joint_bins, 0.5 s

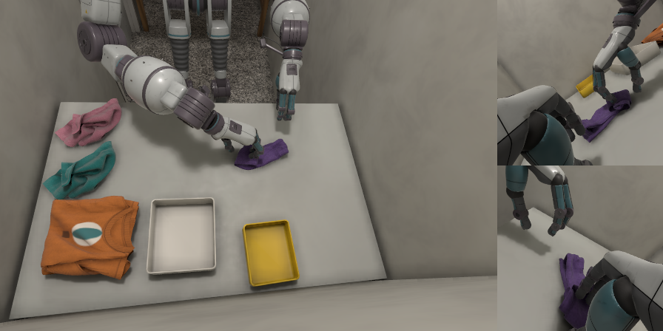R joints 38 16 -40 95 53 -68 -34, 613 97 40, 4 12 -99, 28 95 13, 50, tips 21 23 153, 30 93 155, 6 94 154. L joints -12 19 2 133 12 -50 7, 488 250 74, 37 -4 -93, -92 10 -37, 42, tips 21 -27 153, 30 -89 155, 6 -89 155. Torso joints 549. Base. Camera 1018 -44 822, -40 18 -90, 15 98 13

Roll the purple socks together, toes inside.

127 128 128 125 128 130 126 109 128 128 128 128 128 128 128 128 128 128 128 128 128 128 128 128 89 128 128 128 128 128 128 128 128 128 128 128 128 128
